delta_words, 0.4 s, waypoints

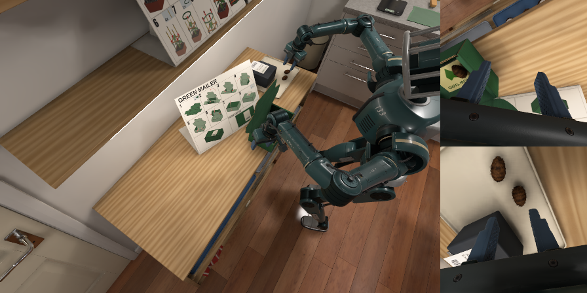R 383 906 1112, -13 99 9, 65 15 -75, 41. L 170 870 554, -15 98 11, -95 -11 -28, 60. Base. Camera 1863, 0 85 53, 100 0 0

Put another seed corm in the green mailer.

R down 84 tipnear 1 cw 5 tipleft 1 close 3 L right 0 B500500500
